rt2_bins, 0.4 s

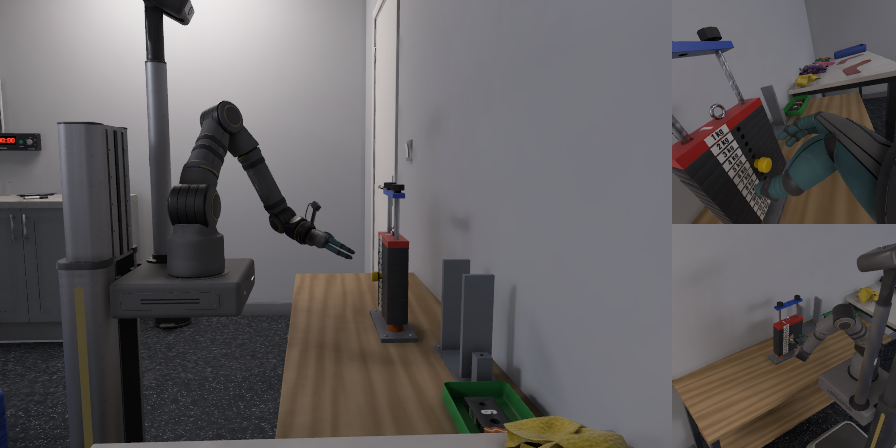R 427 126 197, 89 2 -46, 2 -100 0, 59, tips 13 3 105, 20 75 106, 5 75 105. Base. Camera 332 -1203 438, 5 99 -13, 100 -5 0

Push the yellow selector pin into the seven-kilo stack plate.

0 120 134 136 128 128 128 34 128 126 128 128 131 128 128 130 128 128 128 128
